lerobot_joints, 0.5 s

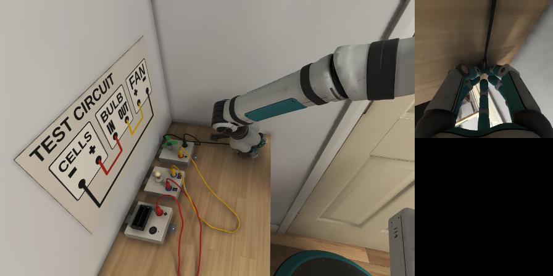R joints 7 36 96 -36 65 139, 565 -199 881, -23 -51 -83, -51 -66 55, 15, tips 0 -15 146, 16 -4 147, 10 13 147, -9 13 147, -15 -5 147. Torso joints 602. Camera 464 326 1452, 33 -61 -72, -88 -47 -1
{"j1.pos": 7.2, "j2.pos": 36.2, "j3.pos": 95.7, "j4.pos": -36.4, "j5.pos": 64.6, "j6.pos": 139.3, "grip.pos": 10, "thumb_x.pos": 0.0, "thumb_y.pos": -14.7, "thumb_z.pos": 146.1, "index_x.pos": 16.1, "index_y.pos": -3.6, "index_z.pos": 146.8, "middle_x.pos": 9.8, "middle_y.pos": 12.8, "middle_z.pos": 146.7, "ring_x.pos": -9.3, "ring_y.pos": 13.0, "ring_z.pos": 146.7, "little_x.pos": -15.4, "little_y.pos": -4.9, "little_z.pos": 146.9, "t1.pos": 601.8}

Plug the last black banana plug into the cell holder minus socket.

{"j1.pos": 8.2, "j2.pos": 34.3, "j3.pos": 96.3, "j4.pos": -33.6, "j5.pos": 63.3, "j6.pos": 136.0, "grip.pos": 17, "thumb_x.pos": 0.0, "thumb_y.pos": -27.1, "thumb_z.pos": 148.9, "index_x.pos": 18.4, "index_y.pos": -13.6, "index_z.pos": 146.0, "middle_x.pos": 11.8, "middle_y.pos": 16.8, "middle_z.pos": 146.7, "ring_x.pos": -12.3, "ring_y.pos": 17.0, "ring_z.pos": 146.7, "little_x.pos": -19.4, "little_y.pos": -6.9, "little_z.pos": 146.9, "t1.pos": 601.6}
